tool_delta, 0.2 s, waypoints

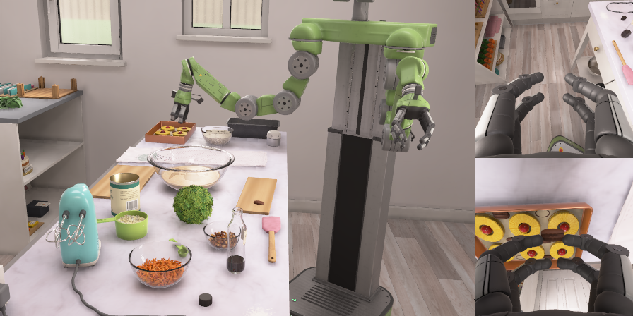R -251 525 2162, -22 98 2, -12 -1 -99, 25, tips 19 -22 131, 18 20 131, -18 11 128, -18 -11 128. L 505 362 1346, -14 71 -69, -98 0 20, 31, tips 18 24 147, 18 -23 147, -18 -24 147, -18 23 147. Base. Camera 1519, 1 30 95, 100 -3 0

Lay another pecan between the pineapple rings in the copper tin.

R500479504500502499485t500504498i500492496m500500500r500500500 L500500500500500500499t500500500i500500500m500499500r500500500 B500500500
